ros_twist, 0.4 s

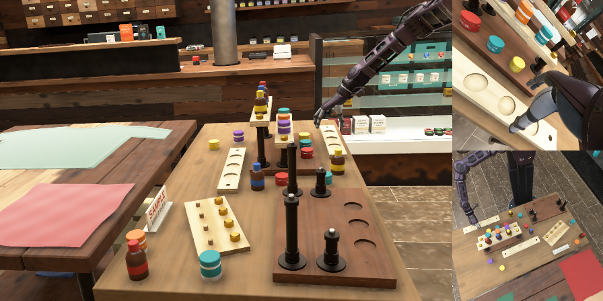R 404 -510 66, 0 0 -100, 99 17 0, 79, tips 12 -7 104, 20 85 105, 5 85 105, -8 34 56, -18 33 51. Base. Camera 359 870 477, 30 -89 -34, -95 -29 -7

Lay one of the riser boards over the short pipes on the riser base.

twist: {linear: {x: 0.000, y: 0.000, z: 0.000}, angular: {x: 0.00, y: 0.00, z: 0.00}}
gripper: {position: 0.079}
thumb: {thumb_x: 0.000, thumb_y: 0.000, thumb_z: 0.000}
index: {index_x: 0.000, index_y: 0.000, index_z: 0.000}
middle: {middle_x: 0.000, middle_y: 0.000, middle_z: 0.000}
ring: {ring_x: 0.000, ring_y: 0.000, ring_z: 0.000}
little: {little_x: 0.000, little_y: 0.000, little_z: 0.000}
cmd_vel: {linear: {x: 0.039, y: 0.086}, angular: {z: -0.119}}
